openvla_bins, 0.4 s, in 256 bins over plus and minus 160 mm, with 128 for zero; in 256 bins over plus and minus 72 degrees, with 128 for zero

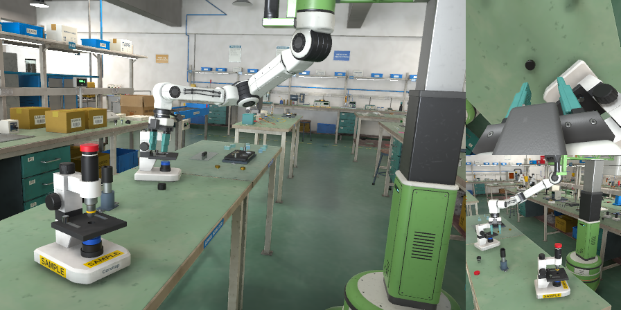R -297 -27 1491, -12 99 7, -85 -14 51, 52. Base. Camera 422, 5 -98 -19

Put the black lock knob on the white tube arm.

136 167 116 135 101 120 141 128 128 128
